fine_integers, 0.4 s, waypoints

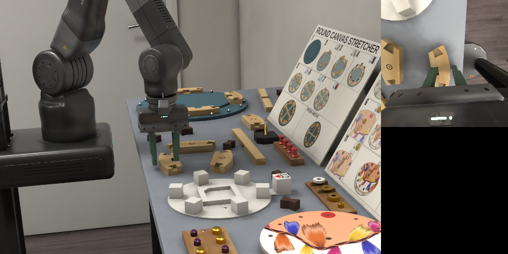R 287 -279 23, 0 0 -100, -100 -3 0, 39. Base. Camera 161 -1666 488, 13 95 -27, 99 -15 -5
28721,-27923,2266,22580,-21835,-60,3883,0,0,0

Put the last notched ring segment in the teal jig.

28665,-27922,2294,22580,-21839,-57,0,-10,-4,-3
